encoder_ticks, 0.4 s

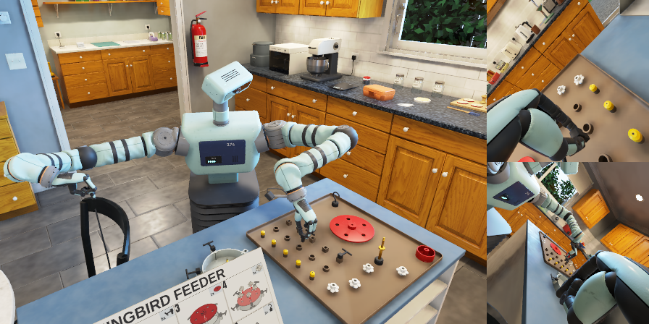R joints 57 83 -15 65 -87 135 56, 481 -411 201, 0 42 -91, -1 91 42, 0, tips 18 37 67, 15 40 105, 5 37 63. L joints 105 69 -84 110 97 -106 135, 579 236 80, 1 0 -100, -82 -58 -1, 4, tips 13 -25 104, 14 -46 105, 5 -38 53. Torso joints 157. Base. Camera 1383 -22 752, -89 8 -45, 9 100 -1
2698,2993,1877,2793,1056,3588,2687,0,18,37,67,15,40,105,5,37,63,3239,2837,1089,3298,3153,846,3579,4,13,-25,104,14,-46,105,5,-38,53,157,0,0,2048

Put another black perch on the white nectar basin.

2696,2993,1878,2793,1057,3588,2686,0,18,37,67,15,40,105,5,37,63,3331,2635,1035,3200,3278,744,3784,0,13,-32,102,15,-40,103,5,-38,53,157,0,0,2048
